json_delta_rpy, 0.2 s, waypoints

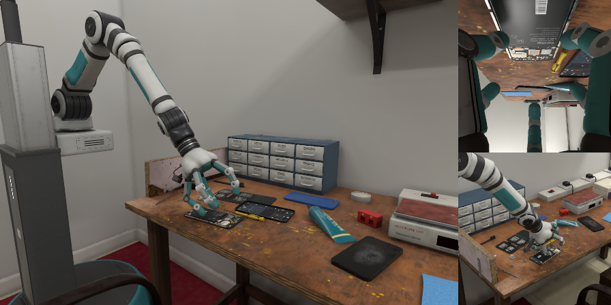R 153 -705 56, 11 -60 -80, 68 -54 50, 96, tips 0 -56 147, 54 -18 146, 33 46 147, -33 45 146, -53 -17 147. Camera -324 -1149 296, 75 64 -17, 65 -76 -1

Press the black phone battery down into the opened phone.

{"arm": {"position": {"x": -0.6, "y": 0.2, "z": -1.8}, "rotation": {"roll": 1.9, "pitch": 0.9, "yaw": -0.5}, "grip": 0.56, "thumb": {"thumb_x": 0.0, "thumb_y": 2.0, "thumb_z": 0.0}, "index": {"index_x": -3.0, "index_y": 1.0, "index_z": 0.0}, "middle": {"middle_x": -1.0, "middle_y": -2.0, "middle_z": 0.0}, "ring": {"ring_x": 2.0, "ring_y": -2.0, "ring_z": 0.0}, "little": {"little_x": 3.0, "little_y": 1.0, "little_z": 0.0}}}
